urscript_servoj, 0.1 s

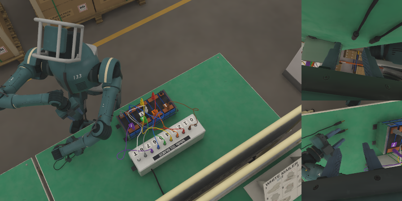R joints 107 9 -81 108 -69 84 -127, 289 78 272, -6 19 -98, -75 64 17, 44. L joints 83 6 -116 71 -60 111 -150, 341 101 43, -68 46 -57, -57 -82 0, 44. Torso joints 371. Base. Camera 813 646 1617, -45 -13 -88, -20 98 -4
servoj([1.8711, 0.1542, -1.4109, 1.8907, -1.1998, 1.4660, -2.2219]) # right
rq_move(152) # right
servoj([1.4470, 0.0972, -2.0211, 1.2350, -1.0531, 1.9338, -2.6187]) # left
rq_move(152) # left
set_torso([0.371])
set_base([0.000, 0.000, 0.0000])

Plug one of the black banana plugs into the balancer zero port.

servoj([1.4283, 0.1028, -2.0277, 1.2423, -1.0644, 1.9112, -2.6077]) # left
rq_move(175) # left
set_base([0.000, 0.000, 0.0002])
